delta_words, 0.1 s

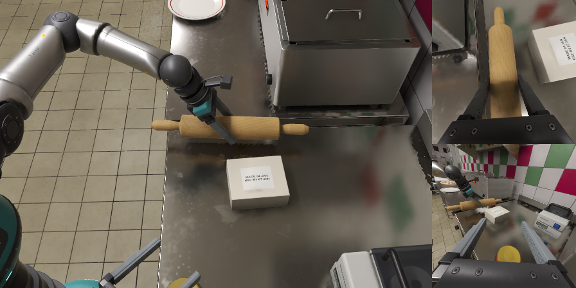R -77 650 248, 63 22 74, 76 -2 -64, 80. L 32 782 642, 54 84 -1, -4 1 -100, 56. Camera 829, -1 80 61, 100 1 0

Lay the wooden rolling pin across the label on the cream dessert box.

R right 0 L right 6 up 30 near 13 tipaway 0 close 10
